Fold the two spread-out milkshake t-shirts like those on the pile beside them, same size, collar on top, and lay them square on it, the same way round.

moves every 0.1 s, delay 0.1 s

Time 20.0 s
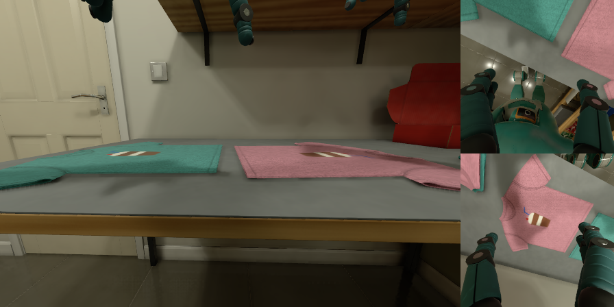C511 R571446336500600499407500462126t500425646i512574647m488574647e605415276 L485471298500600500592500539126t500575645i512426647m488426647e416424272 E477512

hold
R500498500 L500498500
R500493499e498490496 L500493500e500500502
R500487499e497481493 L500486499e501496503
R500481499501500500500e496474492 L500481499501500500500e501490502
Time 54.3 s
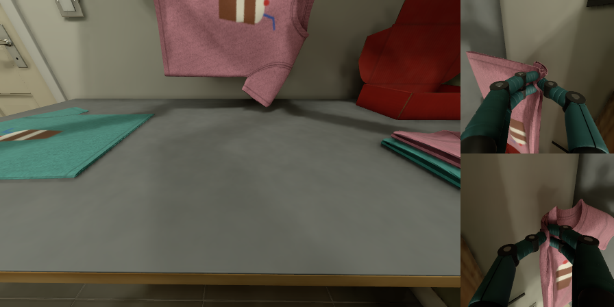C531 R545449387501550587500587450000t500507641i512523646m488523646e598439288 L451452386501550587501413550000t500507645i512494645m488493645e396445290 E500531

hold
hold
hold
hold
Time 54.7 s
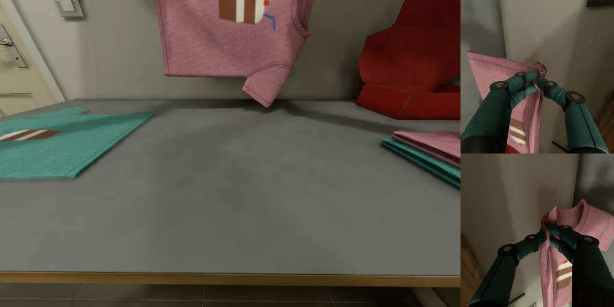C531 R545449387501550587500587450000t500507641i512523646m488523646e598439288 L451452386501550587501413550000t500507645i512494645m488493645e396445290 E500531

hold
hold
hold
hold
R500501498 L500501497
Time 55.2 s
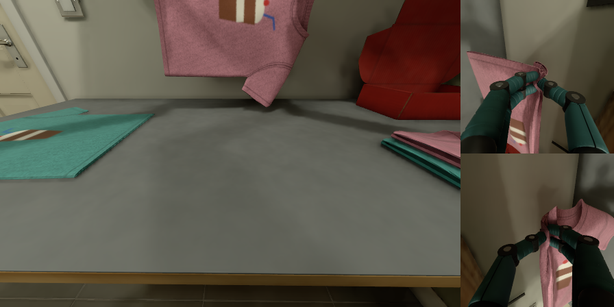C531 R545449387501550587500587450000t500507641i512523646m488523646e598439288 L451452386501550587501413550000t500507645i512494645m488493645e396445290 E500531

R500503495499500500500 L500502495499499500500
R501504492 L500504493498499500500
R501505491498501500500 L501504491498500500500
R501506490497501500500 L500506489498500500500
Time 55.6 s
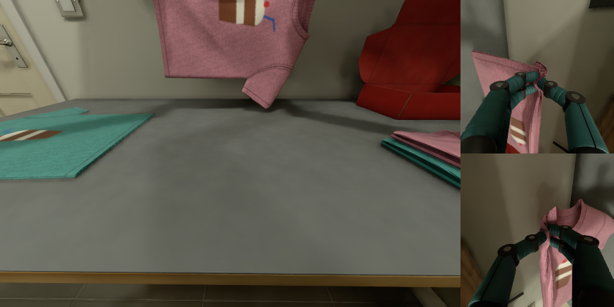C531 R545451385501551586500586449000t500507641i512523646m488523646e599439288 L451453384501552586500414552000t500507645i512494645m488493645e396445289 E500531

R499507488497500500500 L499507487497500500500
R500508485497500500500 L500508486496500500500
R500510484497500500500 L500509484496500500500
R500511483496500500500 L500511483496500500500
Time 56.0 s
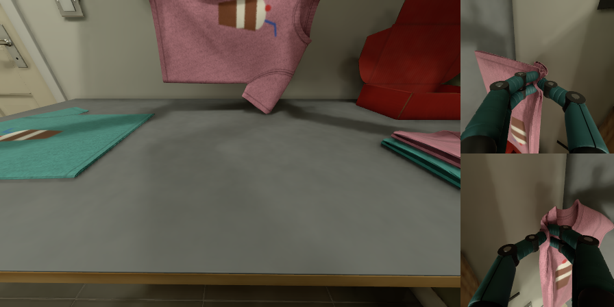C531 R545454379501555584499584445000t500507641i512523646m488523646e602439286 L451456378501555583500417555000t500507645i512494646m488493645e393446288 E500531

R500513482495500500500 L499512482495500500500
R500515481495500500500 L500513481495500500500
R500517481495500500500 L500516480495500500500
R500518481494500500500 L500518480494500500500
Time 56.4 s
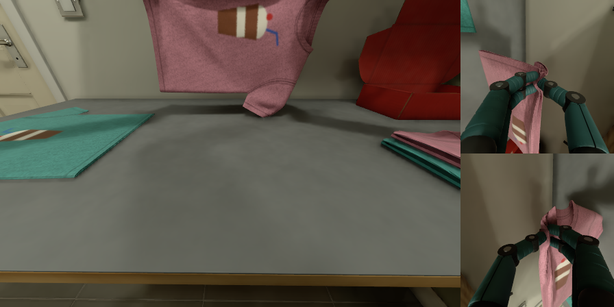C531 R545460371501560580499580440000t500507641i512523646m488523646e605440284 L451462370501561579500421561000t500507645i512494646m488493645e390446286 E500531

R499518481494500500500 L499518480494500500500
R499519481494500500500e506499495 L500518480494500501500
R500519482495500500500 L499519481495500501500
R500519482495500500500 L499520481494500500500
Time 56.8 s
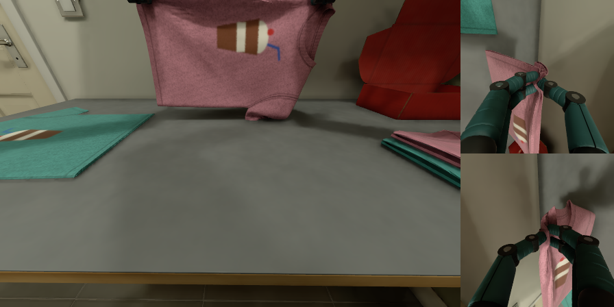C531 R545469363501567574499574433000t500507641i512523646m488523646e608441282 L451470361500567574501426567000t500507645i512494646m488493645e387448284 E500531

R500521482494500500500 L500520482494500500500e494501495
R499521482494500500500 L500520482494500500500
R500521483494500500500 L500520482494500500500
R500521483494500500500 L499521482494500500500
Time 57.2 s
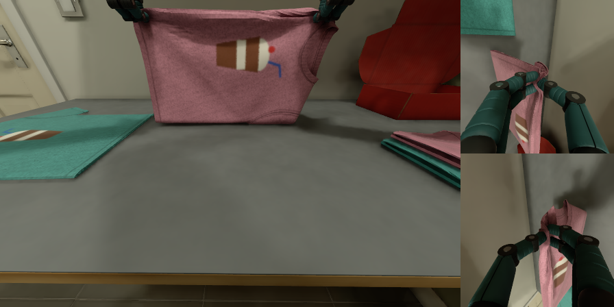C531 R545478355501573569499569427000t500507641i512523646m488523646e610442280 L451479353501573568501432573000t500507645i512494646m488493645e385449282 E500531

R500520483495500500500 L500520482495500500500
R499521482495500500500 L500520481495500500500
R500521482494500500500 L500520481494500500500
R500520482494500500500 L499520481494500500500
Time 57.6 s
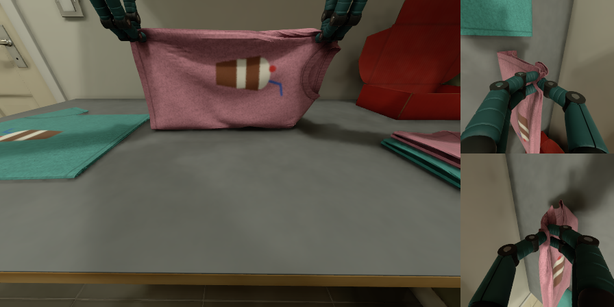C531 R545487347501578563499563422000t500507641i512523646m488523646e612445279 L451488345501578563501437578000t500507645i512494646m488493645e383451280 E500531

R500520483494500500500 L499519482494500500500
R499520482494500500500 L500519482494500500500
R500520482494500500500 L500519481494500500500
R500520482493500500500 L500519481494500500500
